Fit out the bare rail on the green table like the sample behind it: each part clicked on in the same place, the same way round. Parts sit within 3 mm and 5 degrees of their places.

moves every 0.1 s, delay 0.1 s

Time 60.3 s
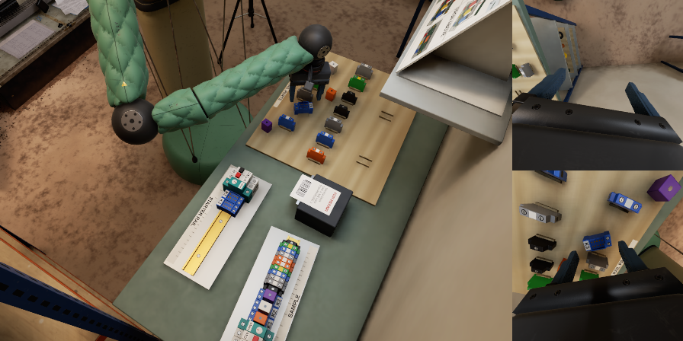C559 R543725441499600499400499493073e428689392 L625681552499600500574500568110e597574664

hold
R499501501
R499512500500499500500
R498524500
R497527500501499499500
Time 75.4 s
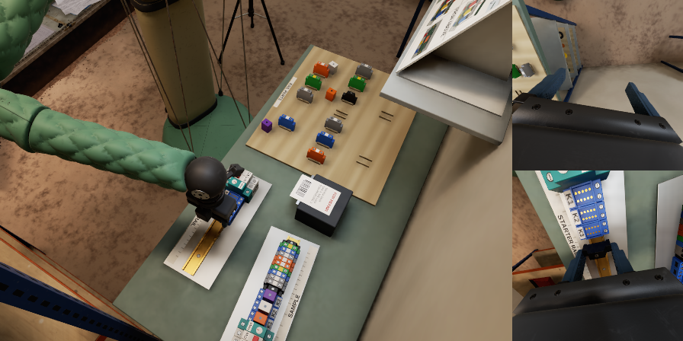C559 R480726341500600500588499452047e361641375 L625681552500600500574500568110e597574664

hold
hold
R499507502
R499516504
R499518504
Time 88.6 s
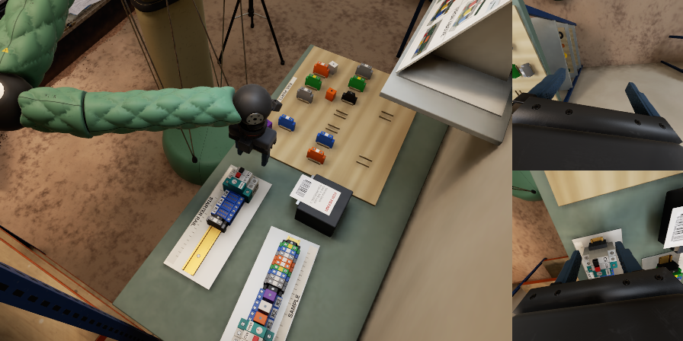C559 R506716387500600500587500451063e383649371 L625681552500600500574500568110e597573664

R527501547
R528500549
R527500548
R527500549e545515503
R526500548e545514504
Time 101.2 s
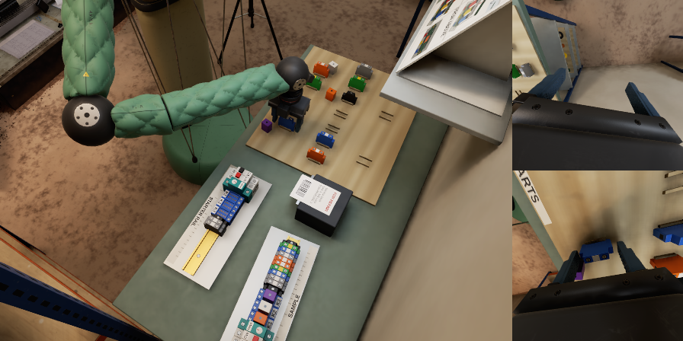C559 R529735423500600500587500451069e411668377 L625681552500600500574500568110e597574664

hold
hold
hold
R499488500
R498476499
R496465494
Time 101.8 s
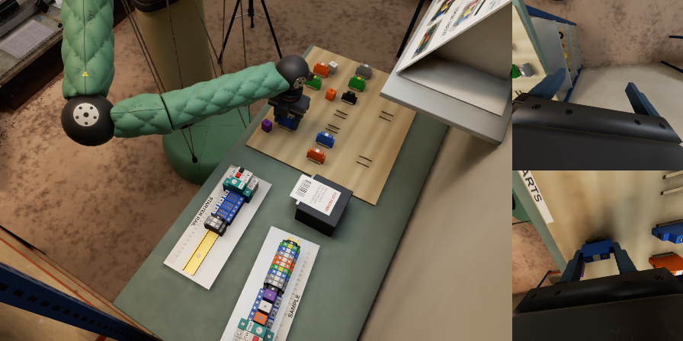C559 R529732423500600500588500452053e411667377 L625681552499600500574500568110e597574664

R491462487
R484463476
R477470466
R474479460
R473486457e470479495
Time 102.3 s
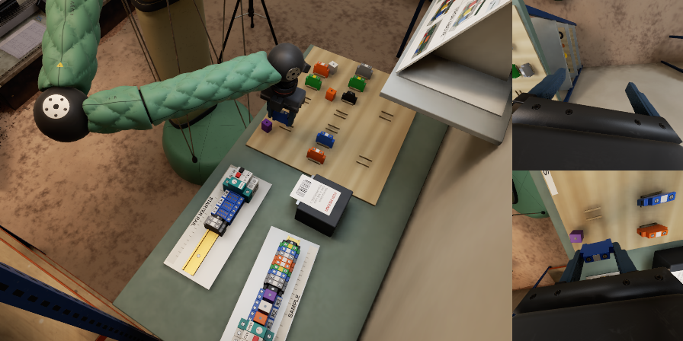C559 R521715411500600500588500452053e403657372 L625681552500600500574500568110e597573664

R473490456
R472493455
R472496455
R472498455499500500500
R472498456
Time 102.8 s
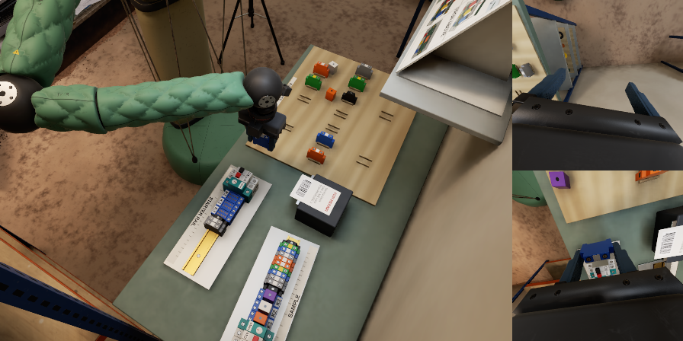C559 R506711385500600500588500452053e380646371 L625681552500600500574500568110e597573664

R471498455
R471498456
R472499456
R473499456
R472500456
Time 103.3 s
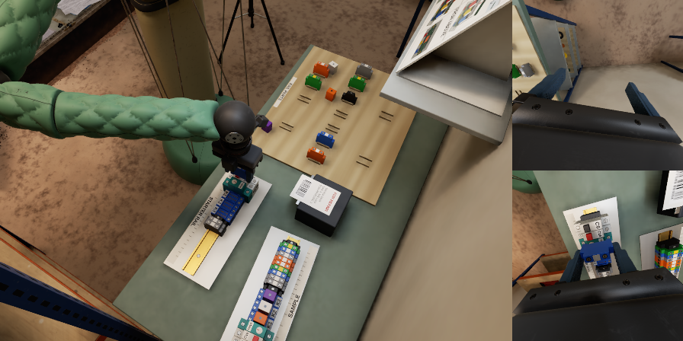C559 R493711363500600500588500452053e369641373 L625681552500600500574500568110e597573664

R472502456500499500500
R472504455e492493501
R474507459
R476511462
R482516472
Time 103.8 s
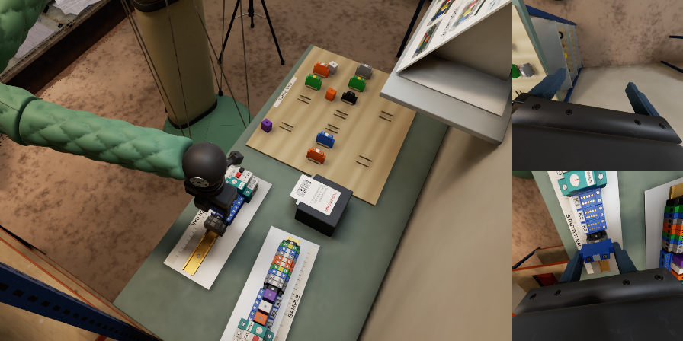C559 R479714339500600500588500453053e360637375 L625681552500600500574500568110e597574664

R488518482
R494512492
hold
hold
hold
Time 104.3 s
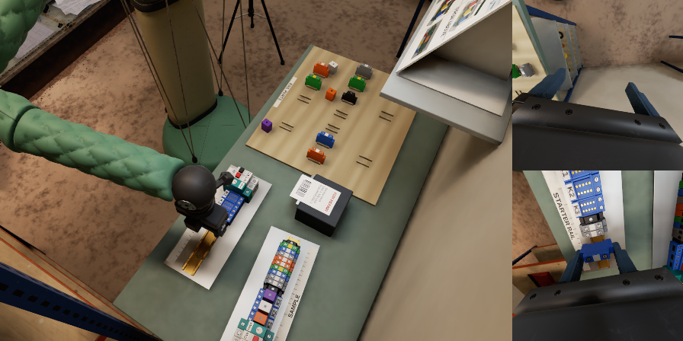C559 R475720332500600500588500453053e359638375 L625681552500600500574500568110e597574664

hold
hold
R500512503
R500525504
R500529504
R499524502
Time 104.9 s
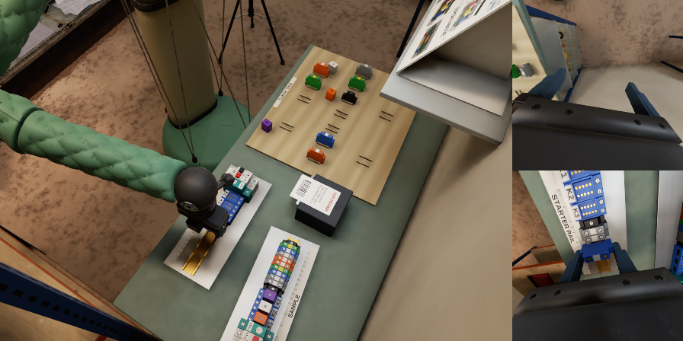C559 R476726333500600500588500453053e360640375 L625681552500600500574500568110e597574664

R499518501
R499513501
R499512501
R499513501
R499516501
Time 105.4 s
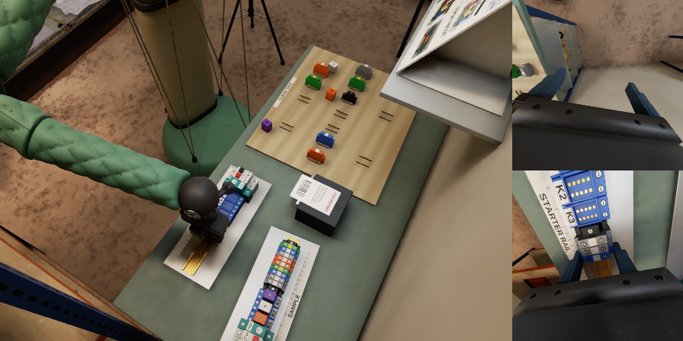C559 R476735334500600500588500453053e361644376 L625681552500600500574500568110e597574664

R499517501
R499508501
R499498501
R499496501
hold
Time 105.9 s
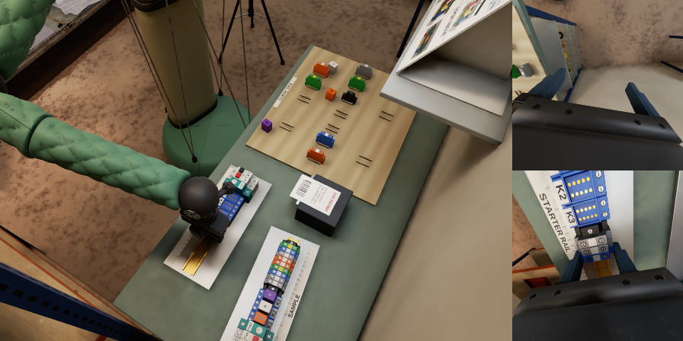C559 R476735334500600500588500453053e361644376 L625682552499600500574500568110e598576664

hold
hold
R500496501500500500510
R500496501500500500507
hold
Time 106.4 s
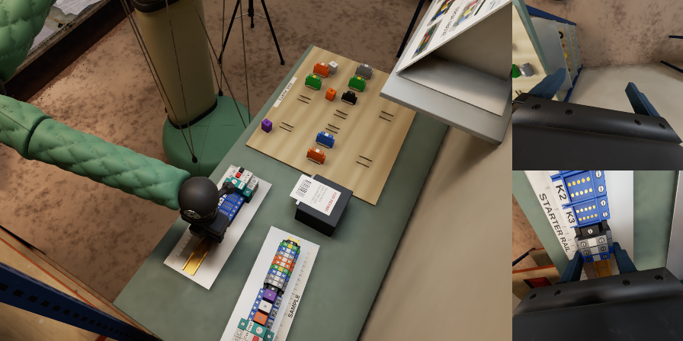C559 R476735334500600500588500452053e361644376 L625681552500600500574500568110e597573664

hold
R499496501
R499484502
R501470504
R507463514e502488496
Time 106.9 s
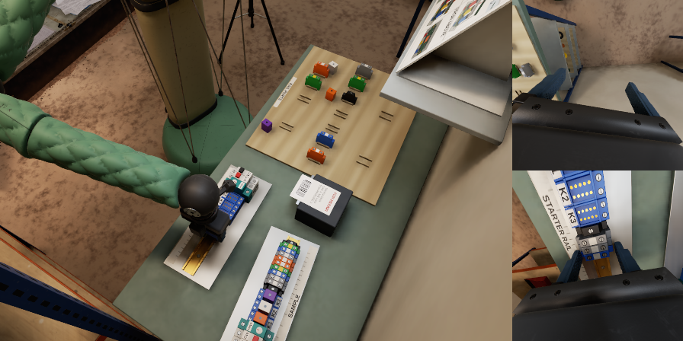C559 R476729334500600500588500452060e360641376 L625681552500600500574500568110e597574664

R513465526
R521476537
R525492544500500500503
R527499547
R527500548
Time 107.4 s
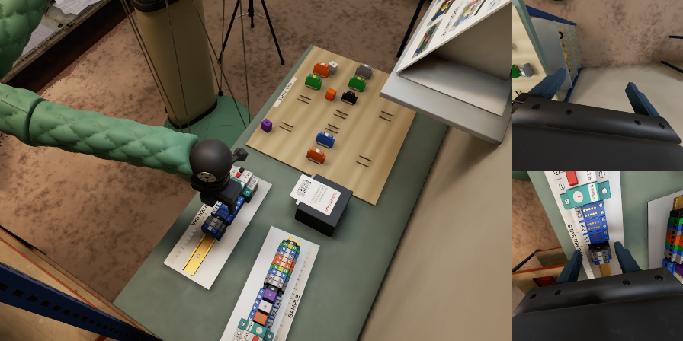C559 R486718351500600499588499452061e364641374 L625681552500600500574500568110e597574664

R527499547
R527499548
R526499548
R526499547e532512495
R526499546
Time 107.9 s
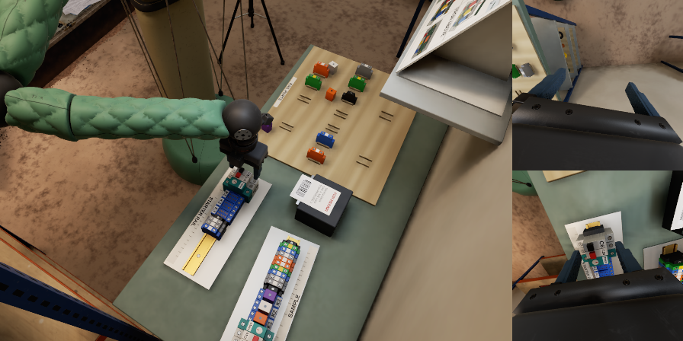C559 R500718377500600499588500452063e376647372 L625681552500600500574500568110e597574664

R527499547
R526499546
R526499547500500500503
R526499548
R526499546
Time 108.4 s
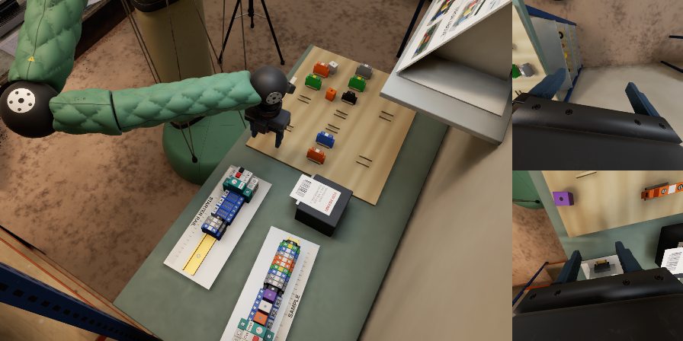C559 R515718402500600499588500452063e395655372 L625681552499600500574500568110e597574664

R526499547
R526499548
R525499546
R526499546
R526499546
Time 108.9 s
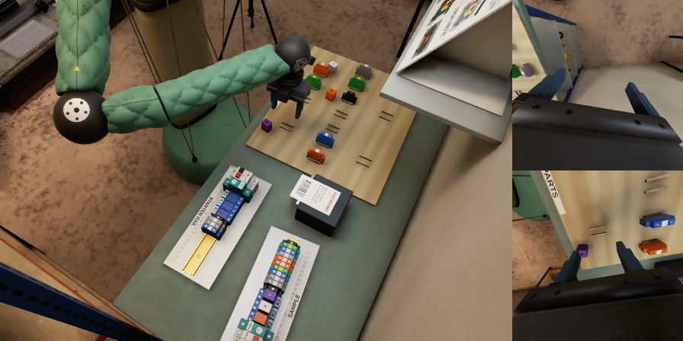C559 R529718425500600499588500452066e413662374 L625681552500600500574500568110e597574664

R526499547
R526499547
R526498547501501500503
R526499546
R524500543500500499500
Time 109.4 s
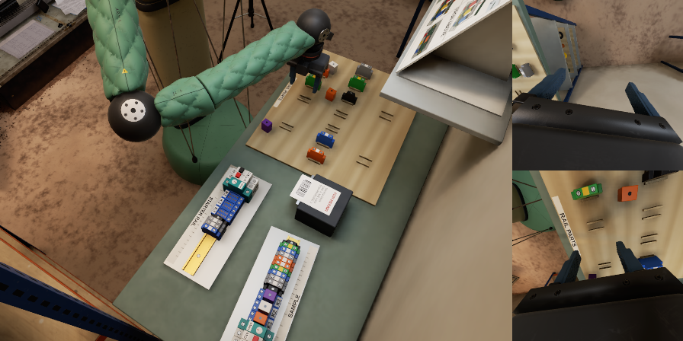C559 R543718450500600500588500452066e438670382 L625681552500600500574500568110e597574664

R518506533
R511510522
R504508511
hold
hold
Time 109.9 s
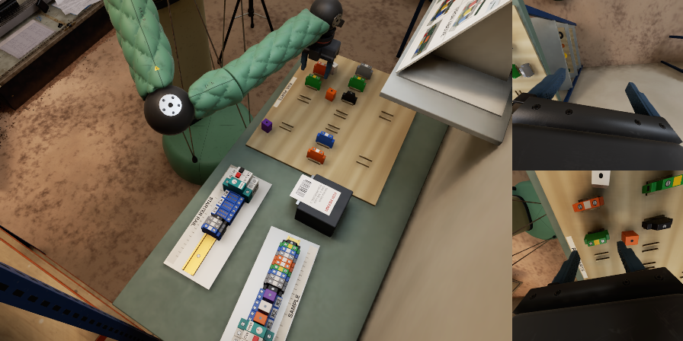C559 R552722466500600500588500452069e452675389 L625681552499600500574500568110e597574664

hold
R499508501
R500517501
R499522500
R498522500
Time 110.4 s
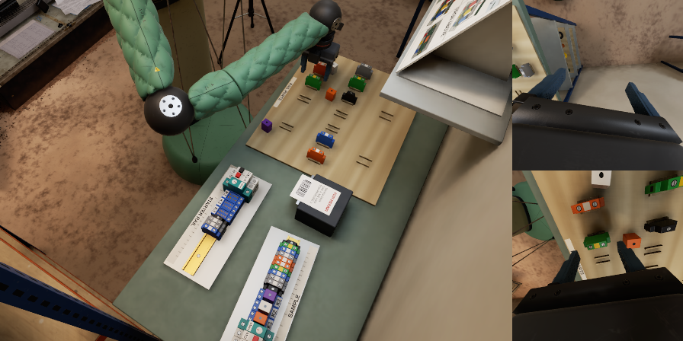C559 R552726466500600500588500452069e452676390 L625681552500600500574500568110e597574664

R498519500
R498513500
R498507500
hold
hold
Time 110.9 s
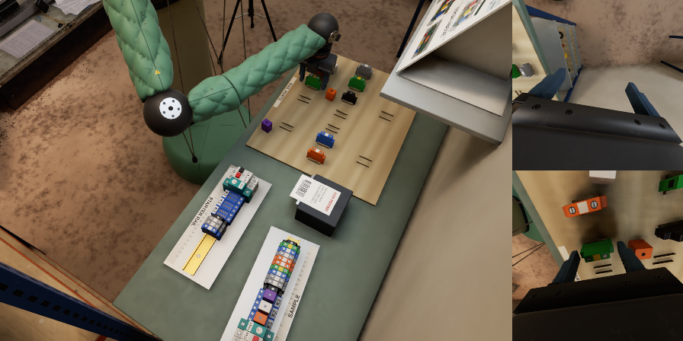C559 R552735466500600500588500452069e450680391 L625681552500600500574500568110e597574664

R499498500500500500476
hold
hold
hold
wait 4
R499488500
